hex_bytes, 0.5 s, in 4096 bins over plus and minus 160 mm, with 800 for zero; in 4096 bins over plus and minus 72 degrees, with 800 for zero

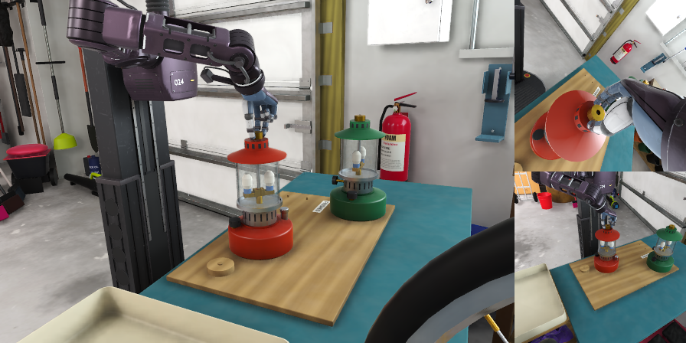R -9 170 898, -1 100 0, 42 1 91, 28, tips 12 19 105, 20 59 106, 5 60 106, -8 34 53, -18 33 49. Base. Camera 1281, -1 28 96, 100 4 0

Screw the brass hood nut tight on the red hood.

7EB8027FD7FC7FA58CA7E8008008008008008008008008008007FF8137FE7FF812800800800
